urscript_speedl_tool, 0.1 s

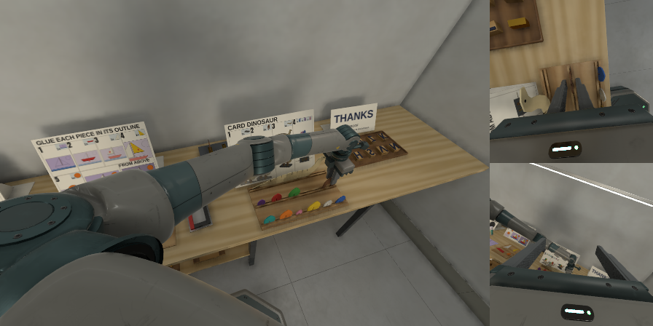R 475 131 60, -53 7 84, 82 -21 54, 128. L 381 696 499, 17 98 5, 28 0 -96, 22. Base. Head 27 49. Camera 777, 0 76 65, 100 0 0

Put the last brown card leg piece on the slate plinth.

speedl(in_tool([0.000, 0.000, 0.000, 0.00, 0.00, 0.00]), a=5) # right
rq_move(0) # right
speedl(in_tool([0.000, 0.000, 0.000, 0.03, -0.01, 0.01]), a=5) # left
rq_move(210) # left
set_base([0.000, 0.000, 0.00])
set_head([0.00, 0.00])
